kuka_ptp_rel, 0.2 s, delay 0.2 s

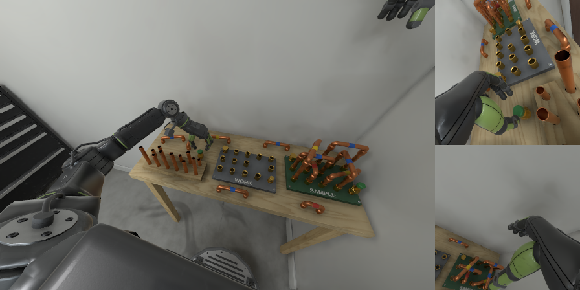R joints 129 26 -82 60 -94 99 -144, 551 -180 523, 0 0 -100, 100 -4 0, 96, tips 15 -12 123, 21 106 124, 4 106 125, -13 107 122, -28 104 102. L joints 46 50 -42 89 89 -74 -48, 498 243 57, 1 0 -100, -32 95 0, 38, tips 15 -20 125, 24 -73 125, 6 -74 126, -10 -41 64, -21 -38 59. Torso joints 457. Base. Camera 98 27 559, 64 22 -74, 32 -95 0

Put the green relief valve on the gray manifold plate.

R: PTP_REL {A1 0.03, A2 0.02, A3 0.01, A4 0.07, A5 0.01, A6 0.03, A7 0.05}
L: PTP_REL {A1 -0.08, A2 0.12, A3 0.04, A4 0.11, A5 0.06, A6 0.03, A7 -0.01}
L: GRIP(38.3)
